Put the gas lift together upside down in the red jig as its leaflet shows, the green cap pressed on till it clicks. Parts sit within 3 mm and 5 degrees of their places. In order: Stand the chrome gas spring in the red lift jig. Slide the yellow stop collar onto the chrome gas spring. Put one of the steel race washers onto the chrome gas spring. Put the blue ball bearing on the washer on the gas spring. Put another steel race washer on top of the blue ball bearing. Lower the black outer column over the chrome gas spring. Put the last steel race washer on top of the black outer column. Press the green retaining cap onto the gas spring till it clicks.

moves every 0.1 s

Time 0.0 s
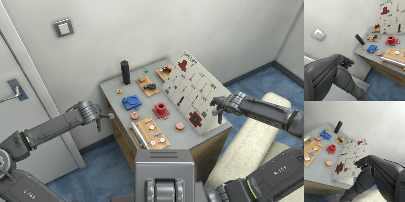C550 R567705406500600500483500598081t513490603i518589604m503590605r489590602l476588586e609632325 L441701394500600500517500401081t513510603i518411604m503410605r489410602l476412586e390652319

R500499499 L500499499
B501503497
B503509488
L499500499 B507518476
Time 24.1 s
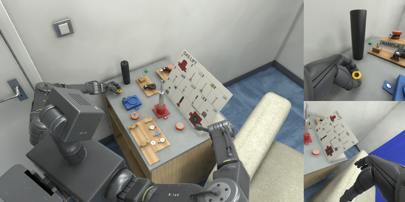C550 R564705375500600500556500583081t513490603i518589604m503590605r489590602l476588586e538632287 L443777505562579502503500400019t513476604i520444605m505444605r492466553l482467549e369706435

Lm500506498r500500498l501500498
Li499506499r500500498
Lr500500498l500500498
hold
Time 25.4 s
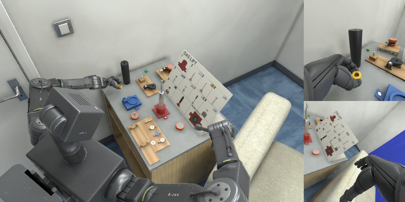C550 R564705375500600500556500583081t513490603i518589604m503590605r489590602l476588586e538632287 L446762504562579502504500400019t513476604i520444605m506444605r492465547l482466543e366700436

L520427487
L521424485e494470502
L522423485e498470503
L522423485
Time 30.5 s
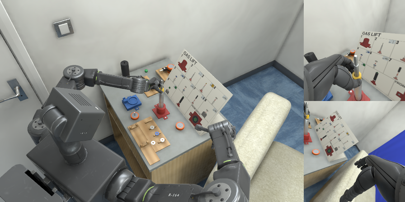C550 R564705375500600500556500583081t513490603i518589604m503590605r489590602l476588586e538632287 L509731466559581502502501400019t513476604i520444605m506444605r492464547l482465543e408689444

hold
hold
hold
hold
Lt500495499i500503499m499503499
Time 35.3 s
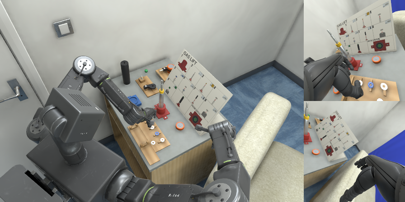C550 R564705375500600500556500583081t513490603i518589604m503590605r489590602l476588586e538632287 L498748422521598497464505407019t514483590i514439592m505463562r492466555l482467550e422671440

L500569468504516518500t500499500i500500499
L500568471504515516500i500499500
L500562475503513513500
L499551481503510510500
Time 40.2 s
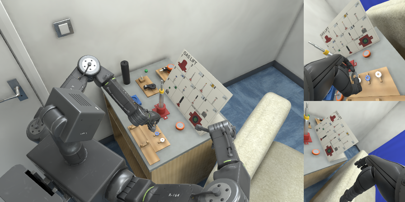C550 R564705375500600500556500583081t513490603i518589604m503590605r489590602l476588586e538632287 L500745419501600499440500420010t514477590i515446591m505462553r492464547l481465543e429667436

L503421518499505499500e468455499
L503422519499506499500e468460497
L504424520499506499500e470465496
L504432526499506499500e473474497
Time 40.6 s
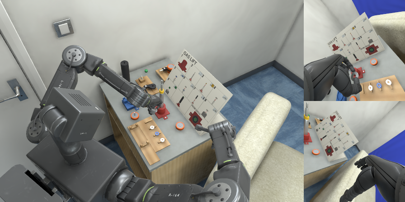C550 R564705375500600500556500583081t513490603i518589604m503590605r489590602l476588586e538632287 L501721425502600498435500424010t514476590i515446591m505462553r492464547l481465543e419654436

L507443535499506499500e477484499
L509460547499505499500e482497503
L512476559500505498500e489508506
L513489568500505498500e496516508
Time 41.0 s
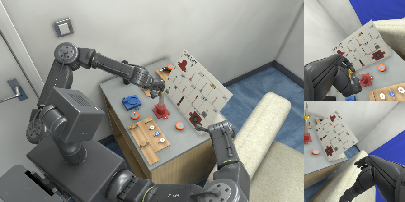C550 R564705375500600500556500583081t513490603i518589604m503590605r489590602l476588586e538632287 L505709439503600496431499428010t514476590i515446591m505462553r492464547l481465543e413651436

L514497573500505498500e502522509
L512503569500505498500e507523508
L510507560500504499500
L507510545501503499500
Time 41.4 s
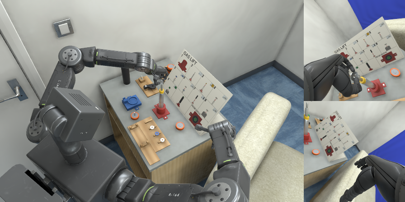C550 R564705375500600500556500583081t513490603i518589604m503590605r489590602l476588586e538632287 L509710459503600495427499431010t514476590i515446591m505462553r492464547l481465543e414657438

L504511529
L502510515
hold
L499504502
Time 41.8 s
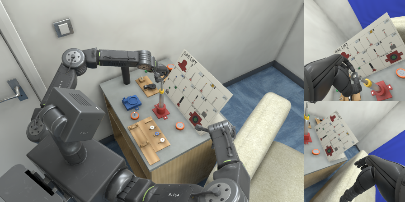C550 R564705375500600500556500583081t513490603i518589604m503590605r489590602l476588586e538632287 L510712465504600496427500432010t514476590i515446591m505462553r492464547l481465543e416661439

L499502500
hold
hold
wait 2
L499501499
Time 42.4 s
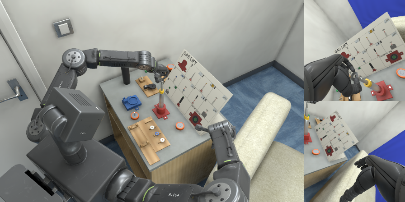C550 R564705375500600500556500583081t513490603i518589604m503590605r489590602l476588586e538632287 L510713465504600496427500432010t514476590i515446591m505462553r492464547l481465543e416661439

L500503500
L500505501
L500505503
L499504502
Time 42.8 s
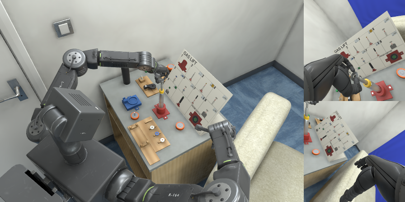C550 R564705375500600500556500583081t513490603i518589604m503590605r489590602l476588586e538632287 L510714465504600496427500432010t514476590i515446591m505462553r492464547l481465543e416662439

L499505501
L498508499
L498511499
L498514499
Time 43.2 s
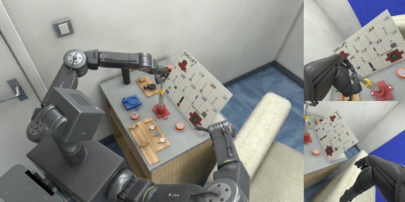C550 R564705375500600500556500583081t513490603i518589604m503590605r489590602l476588586e538632287 L510717466504600496427500432010t514476590i515446591m505462553r492464547l481465543e417663440

L498515499
L499511499
hold
hold
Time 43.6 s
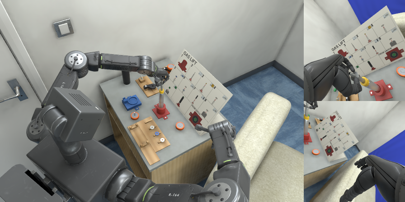C550 R564705375500600500556500583081t513490603i518589604m503590605r489590602l476588586e538632287 L510720466504600496427500432010t514476590i515446591m505462553r492464547l481465543e417665440

hold
hold
Lt500498499i500503499
Lt499500500i500501500
L498500499t500501500i500499500
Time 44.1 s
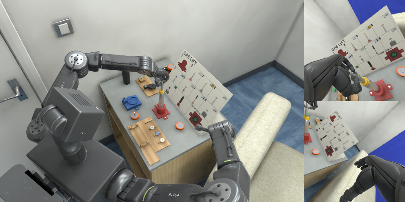C550 R564705375500600500556500583081t513490603i518589604m503590605r489590602l476588586e538632287 L510721466504600496427500432010t514477591i515446591m505462553r492464547l481465543e417665440

Lt500502500i500498500
Lt500503500i500497500
Lt500504500i500496500
hold
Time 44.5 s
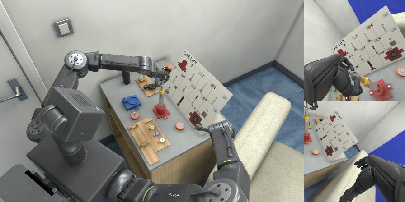C550 R564705375500600500556500583081t513490603i518589604m503590605r489590602l476588586e538632287 L510721465504600496427500432014t514480590i515443591m505462553r492464547l481465543e417665440

hold
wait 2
L499495500
L499491499
L498486494500503500500
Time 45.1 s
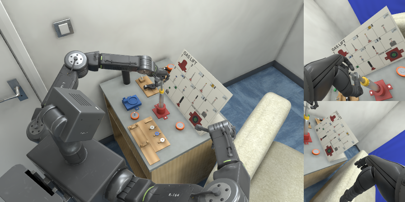C550 R564705375500600500556500583081t513490603i518589604m503590605r489590602l476588586e538632287 L510719465504600496427500432017t514481590i515441591m505462553r492464547l481465543e417665440

L497483487500506500500t499502500i499497500m500501503r500500501l500501502e495491499
L495486476500511500500t500502500m500500505r500501503l501502503e490489499
L493491466501516500500m500500505r500502506l501502505
L491500455501521500500m500500505l500500503
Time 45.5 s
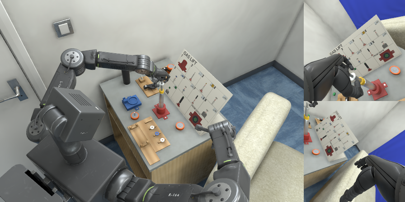C550 R564705375500600500556500583081t513490603i518589604m503590605r489590602l476588586e538632287 L509716460503600496421500439020t514483590i514439591m505463557r492466550l482467546e414662440

L489506448501525500500m500500504r500500503l500500502
L489512446501527500500m500501504r500500502l500500501
L489518447500528500500r500500502l501501502
L490526454500528500500
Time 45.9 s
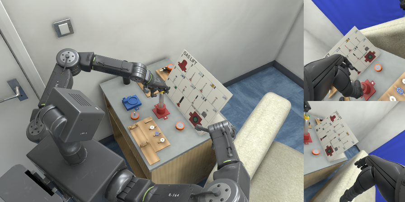C550 R564705375500600500556500583081t513490603i518589604m503590605r489590602l476588586e538632287 L506720443502600497406501465020t514483590i514438591m505464562r492466554l482467549e409663441

L492534461500528500500r500500502e497519505
L494543470501528500500l500500501e501523505
L495550477501527500500
L495555481501527500500
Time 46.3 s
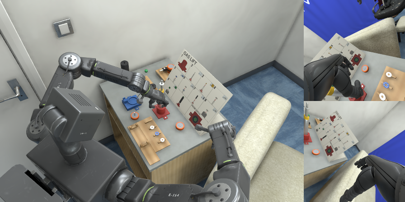C550 R564705375500600500556500583081t513490603i518589604m503590605r489590602l476588586e538632287 L505732433501600498400501494020t514483590i514438591m505464562r492466556l482468550e409669442

L495558483501527500500
L496558484501528500500
L496558484501528500500
L496558484501527500500
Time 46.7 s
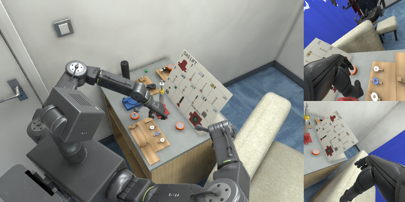C550 R564705375500600500556500583081t513490603i518589604m503590605r489590602l476588586e538632287 L504750429500600499403500523020t514483590i514438591m505464562r492466556l482467550e411681444

L496557484501526499500e511544496
L497554486501523499500
L497549489501520499500
L497539492501514500500
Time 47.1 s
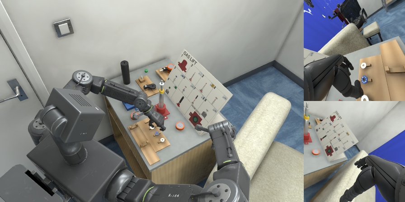C550 R564705375500600500556500583081t513490603i518589604m503590605r489590602l476588586e538632287 L503767425500600499411500545020t514483590i514438591m505464562r492466556l482467550e414694442

L498529495501509500500
L498518497
hold
hold
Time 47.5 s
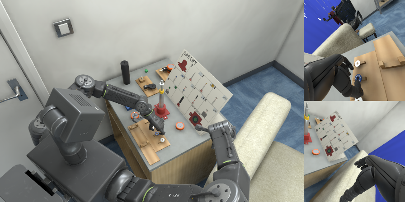C550 R564705375500600500556500583081t513490603i518589604m503590605r489590602l476588586e538632287 L503773424500600500414500550020t514483590i514438591m505464562r492466556l482467550e416700441

hold
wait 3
L499505500
L499510501
L499513501
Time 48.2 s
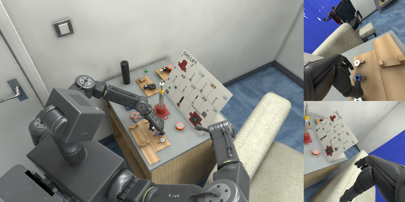C550 R564705375500600500556500583081t513490603i518589604m503590605r489590602l476588586e538632287 L503774424500600500414500550020t514483590i514438591m505464562r492466556l482467550e416701440

L499512501
L499508501
hold
hold
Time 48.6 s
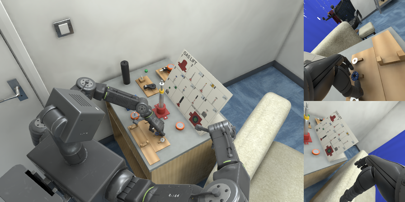C550 R564705375500600500556500583081t513490603i518589604m503590605r489590602l476588586e538632287 L503777425500600500414500550020t514483590i514438591m505464562r492466556l482467550e416704440

Lt500497500i500503500
L499500499t500495500i500505500
hold
Li500505500
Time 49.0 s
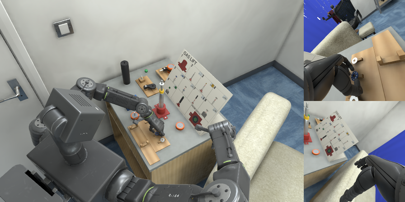C550 R564705375500600500556500583081t513490603i518589604m503590605r489590602l476588586e538632287 L503778424500600500414500550014t514479591i514442592m505464562r492466556l482467550e416704440

Lt501498500i501505500
Li501505500
Lt501498500i501505500
Lt500500499i500501499
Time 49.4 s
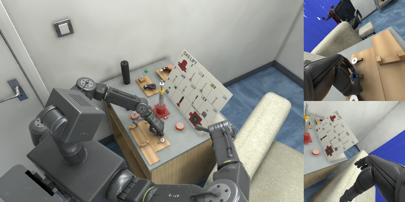C550 R564705375500600500556500583081t513490603i518589604m503590605r489590602l476588586e538632287 L503778424500600500414500550010t515478591i515447592m505464562r492466556l482467550e416704440

Lt499497498i500503498m500500499r500500498l500500499
Lm500500497l501500498
Lt500495499i501505498r500500497
Lt500497499m500500497l501500498
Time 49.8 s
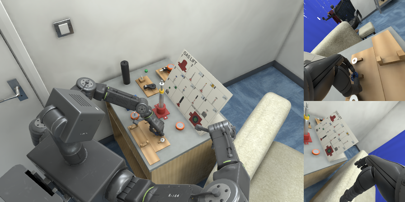C550 R564705375500600500556500583081t513490603i518589604m503590605r489590602l476588586e538632287 L503778424500600500414500550009t514477590i515446592m505464560r492466554l482467549e416704440

Lt500499500i501504499m500500497r500500498l500500498
Lt500499499r500500498
Lm500499498r500499498l500499499
Ll500499499
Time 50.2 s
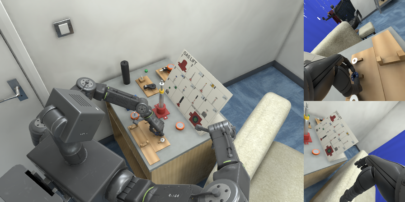C550 R564705375500600500556500583081t513490603i518589604m503590605r489590602l476588586e538632287 L503777424500600500414500550010t515477590i515446592m505464557r492466551l482467547e416704440

hold
L499499500
L499496500
L499491500
L499479501500498499500e497485504
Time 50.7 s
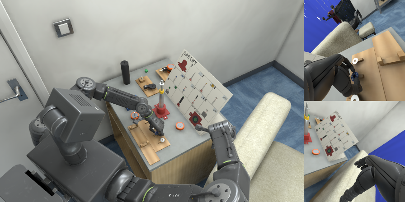C550 R564705375500600500556500583081t513490603i518589604m503590605r489590602l476588586e538632287 L503776425500600500414500550010t515477590i515446592m505463556r492466551l482466546e416703440

L499466503499496499500e495478506
L500450506499492500500e493467508
L500439509499489500500e489459509
L501429511498485500500e488455508
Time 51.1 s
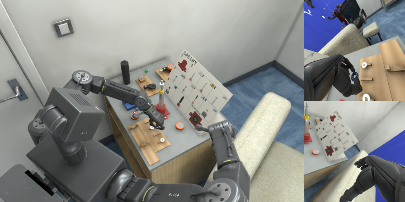C550 R564705375500600500556500583081t513490603i518589604m503590605r489590602l476588586e538632287 L503762427500600500410501543010t515477590i515447592m505463556r492466551l482466546e414695442

L501424513498483500500e488453506
L501421513498482500500t500497499i500505498e488451503
L501421514498481501500r500499499l500499499e490451500
L501421514498481501500t500496498i501506497m500500499r500499498e490453498
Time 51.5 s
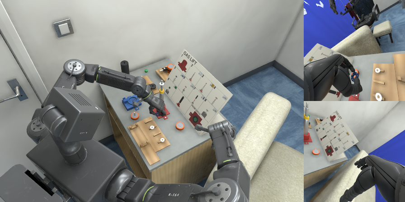C550 R564705375500600500556500583081t513490603i518589604m503590605r489590602l476588586e538631287 L504738431500600498403501525010t515477591i515447592m505463556r492465550l482466545e410679444

L501421515498481501500m500500498l500499498e491456496
L502424518498481500500r499499498e493459494
L502431522498481500500m500500498l500500498
L504444533498481500500t500497499i501504498l500500499
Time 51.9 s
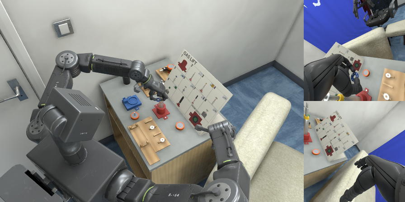C550 R564705375500600500556500583081t513490603i518589604m503590605r489590602l476588586e538632287 L505716437501600496400501505010t515477591i515447592m505463554r491464548l482465543e407666442

L506459544498481500500t499499499i500503498m500500501r500500501l500500501
L508477556499482500500m500500502r500501502l501501502
L509491563499482500500
L508501561499484500500t500497499i501504499e519508499
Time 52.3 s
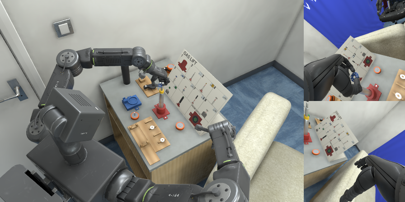C550 R564705375500600500556500583081t513490603i518589604m503590605r489590602l476588586e538632287 L508708453501600493401500486010t514477591i515447591m505463555r491465550l482466545e409664441

L506507552500487500500t500497498e519509499
L504510536500491500500t500496498i501505498r500500499l500499499e514508499
L502511521m500500499
L500509510i501506497m500500498r500499498
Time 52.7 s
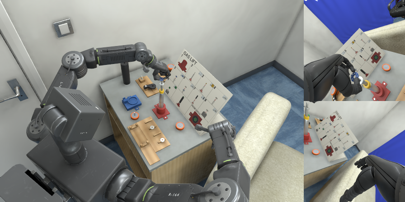C550 R564705375500600500556500583081t513490603i518589604m503590605r489590602l476588586e538631287 L509711464502600493403500476010t514477591i515447592m505463555r491465549l482465544e414666441

Ll500500499
Lt500498499i500504498
Lt500499499m500500502r500501501l500500501
Lr500501502
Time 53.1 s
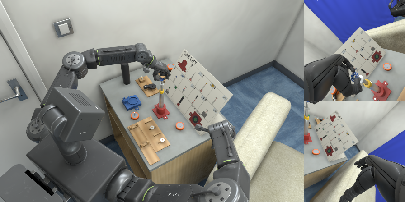C550 R564705375500600500556500583081t513490603i518589604m503590605r489590602l476588586e538631287 L509712465502600493403500476010t515477591i515447592m505463555r491465549l482465544e414667441

Ll501501502
hold
hold
L500500500495500501500
L501500500490500503500
